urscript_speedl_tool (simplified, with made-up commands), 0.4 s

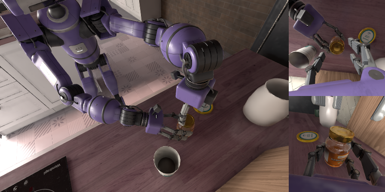R 112 571 277, 96 27 -11, -12 0 -99, 70. L 115 458 277, 0 100 0, 64 0 77, 82. Camera 616, -9 77 63, 99 11 0

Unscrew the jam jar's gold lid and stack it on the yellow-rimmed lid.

right: speedl(in_tool([0.000, 0.000, 0.000, 0.00, 0.00, 0.00]), a=5)
right: rq_move(136)
left: speedl(in_tool([-0.002, -0.003, 0.082, 0.00, 0.00, 0.00]), a=5)
left: rq_move(91)
